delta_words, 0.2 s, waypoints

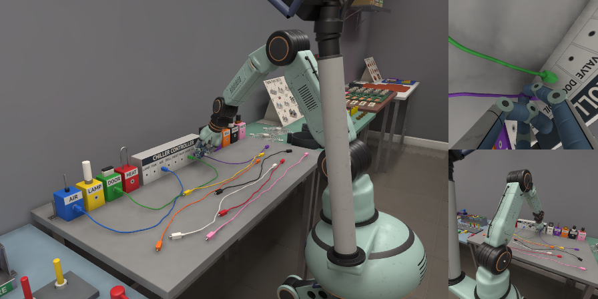R -92 497 1288, -39 88 27, -73 -47 50, 14, tips 0 28 102, 6 4 146, -8 5 147. Base. Camera 1354, 0 34 94, 100 -1 0

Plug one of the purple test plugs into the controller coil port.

R right 1 up 1 near 1 tipaway 0 open 8t500500499i507505499m492505500 B500500500
